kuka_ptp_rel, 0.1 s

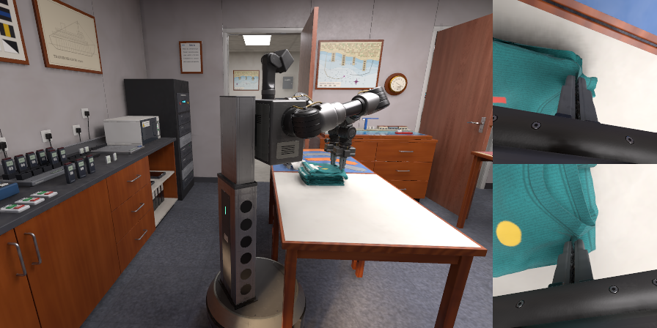R joints 105 5 -118 92 -60 13 112, 530 -50 103, 2 5 -100, 91 -41 0, 2. L joints 102 4 -123 72 -60 22 -133, 601 85 90, -2 -4 -100, 91 -41 0, 2. Torso joints 695. Base. Camera -594 -1030 509, 44 86 -27, 89 -46 0

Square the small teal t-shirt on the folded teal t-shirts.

R: GRIP(0.0)
L: PTP_REL {A1 0.06, A2 0.08, A3 0.05, A4 0.19, A5 -0.02, A6 -0.05, A7 0.08}
L: GRIP(0.0)
